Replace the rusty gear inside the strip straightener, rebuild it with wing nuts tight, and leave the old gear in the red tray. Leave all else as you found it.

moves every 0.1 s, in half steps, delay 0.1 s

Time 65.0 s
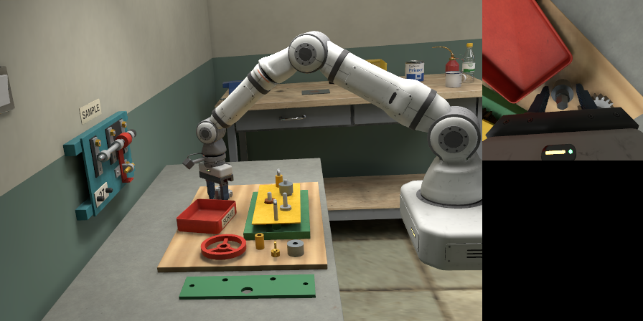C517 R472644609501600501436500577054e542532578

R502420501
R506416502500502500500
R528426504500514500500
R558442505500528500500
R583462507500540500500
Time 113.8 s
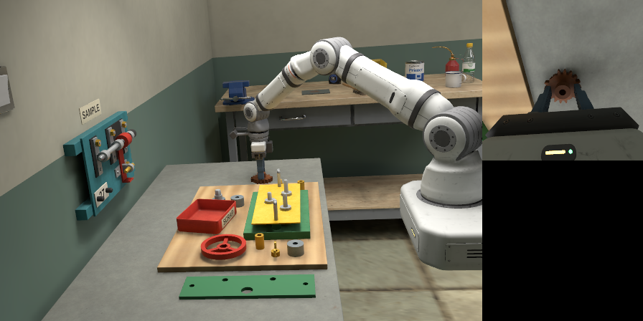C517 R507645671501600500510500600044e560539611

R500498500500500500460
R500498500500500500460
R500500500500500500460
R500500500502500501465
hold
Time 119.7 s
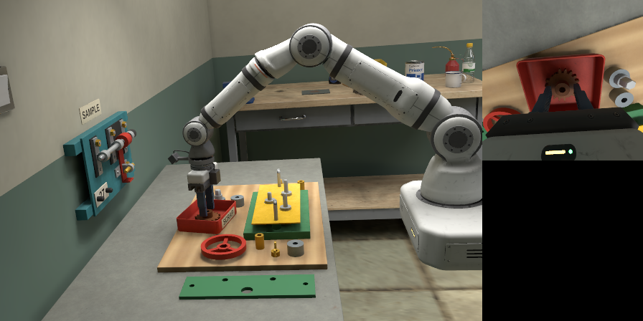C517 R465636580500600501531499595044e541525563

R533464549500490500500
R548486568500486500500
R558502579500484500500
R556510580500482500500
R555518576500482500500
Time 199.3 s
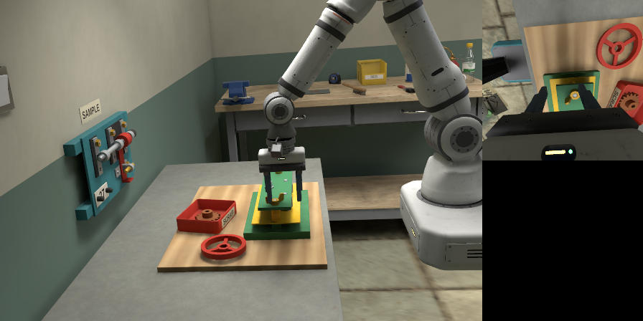C517 R516619546500600501400500507062e580492545

R482502536
R488504496
R493504479
hold
hold
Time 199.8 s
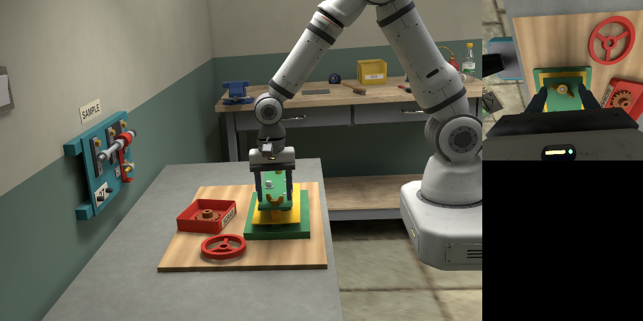C517 R512620550500600500400500506062e576494547

R502498501500500500472
hold
R500500500
hold
hold
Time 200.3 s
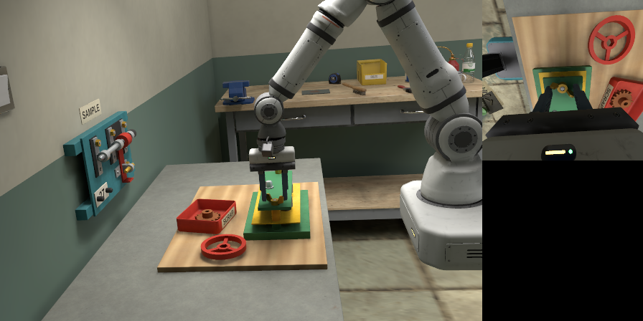C517 R512620551500600500400500506037e576494547

hold
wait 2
R500500500500532500500
R500500500500564500500
R500500500500578500500
R500500500500578500500
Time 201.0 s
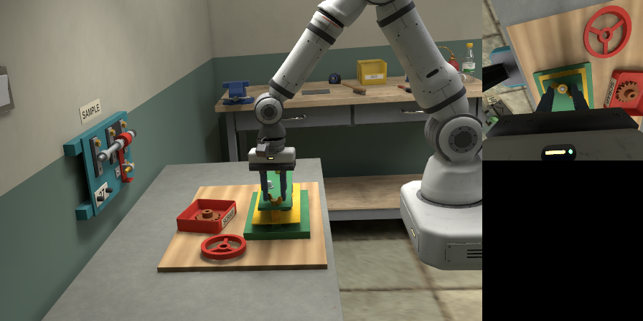C517 R512620550500600500404500527034e576494547

R500500500500578500500
R500500500500574500500
R500500500500560500500
R500500500500544500500
R500500500500530500500
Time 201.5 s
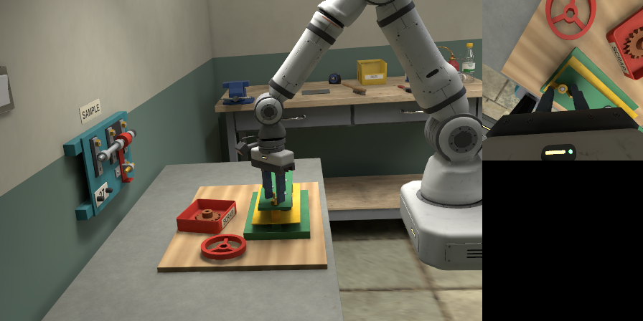C517 R512620550500600500439500579035e576494547

R500500500500520500500
R500500500500512500500
R500500500500508500500
hold
hold
R500500500500488500500
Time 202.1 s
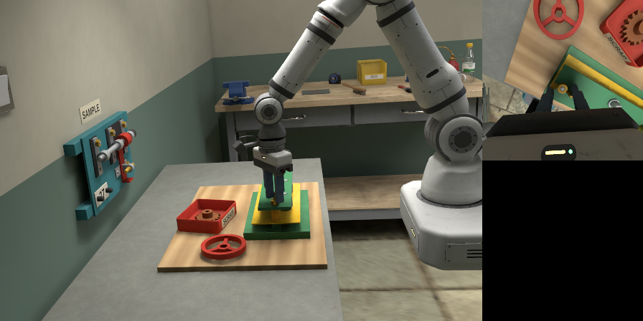C517 R512620550500600501451499587035e576494547

R496500499500476500540
R476500491500494500540
R455500483500522500540
R427508470500542503540
R416524467500552500532
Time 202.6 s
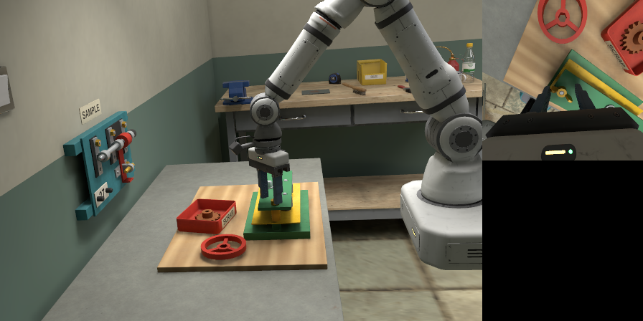C517 R508620549500600500448500585053e573495546

R415534469500554500500
R418540468500552500500
R422546469500550500500
R430548473499546502500
R449548480499534502500
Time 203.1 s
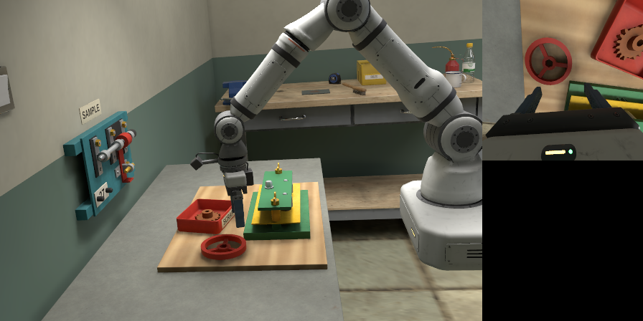C517 R486629541501600501492499600085e555508543

R469544488500520503500
R487528494502510501500
R496512499
hold
R502500501
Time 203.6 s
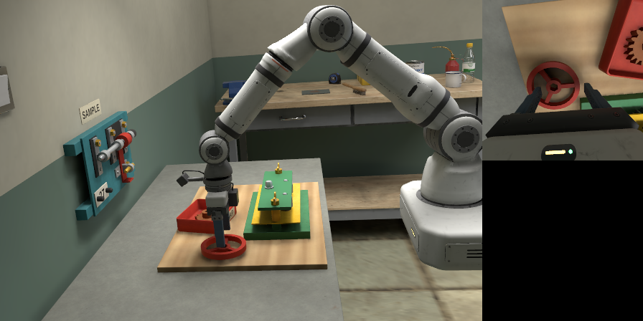C517 R478638538500600501510499599085e547516541

hold
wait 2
R501514498
R503526500
R502528501
R500520500
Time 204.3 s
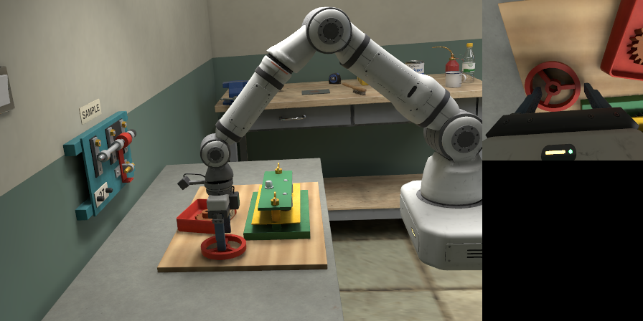C517 R478641538500600501510499600085e546517541

R500514500
R500510500
hold
hold
R501498498499500502460
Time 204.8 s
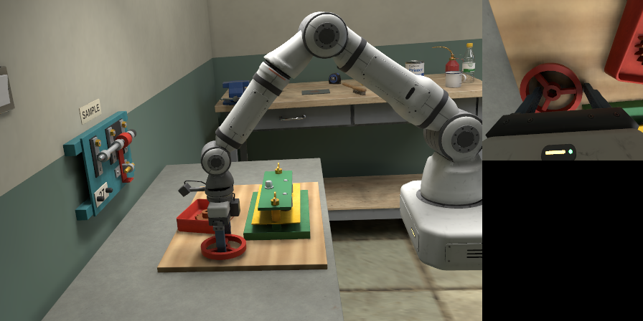C517 R478645538500600501510499600085e544519541

R501500498499500502460
R500500500500502500460
R500500500500502500460
R500498500500500500490
R500498500500500500490
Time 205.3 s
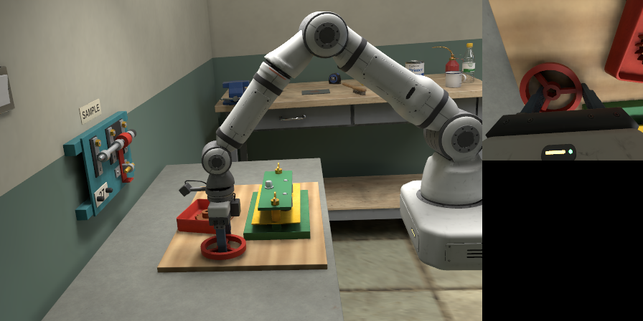C517 R479645538500600500510500599071e544519541

R500498500500500500490
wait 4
R500472503
R504442508
R514416521
R524406537
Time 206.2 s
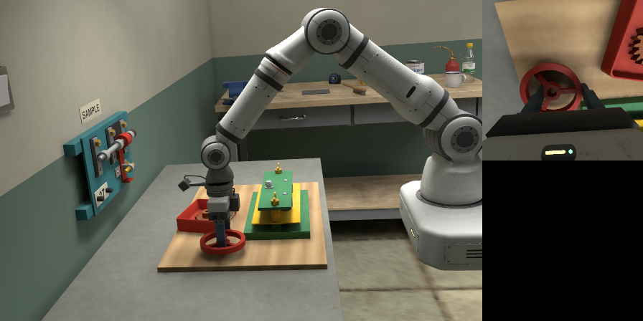C517 R479639539500600501510499599071e547516541

R533408552
R542418563
R549436574
R551452581
R554464586500498500500
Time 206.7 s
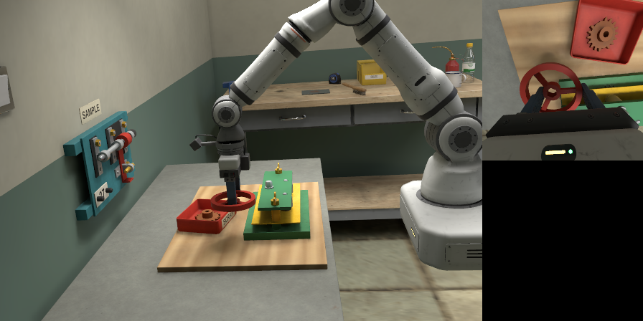C517 R488618552499600501510499599071e562502548

R557472589
R559482590
R557490589
R554496586
R549504577
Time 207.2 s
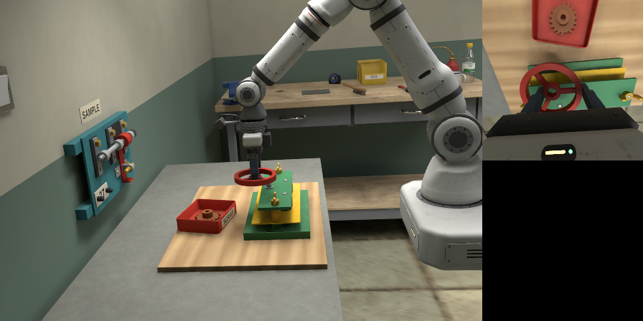C517 R503613575499600501509499600071e574496557

R533516552
R517528526
R505526509
R503516502
R500510500
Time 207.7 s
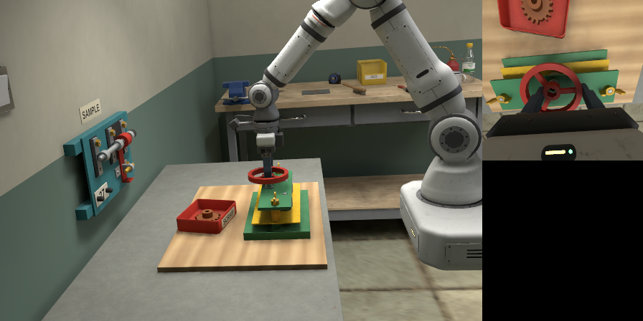C517 R510618587500600501509499600071e575496562

R500510500
hold
hold
hold
hold
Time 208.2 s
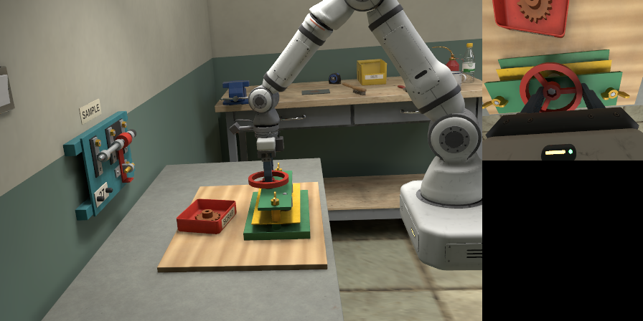C517 R510620587500600501509499600071e574497563

R500502500
R501506498
R501508498
R500506500500500500514
hold
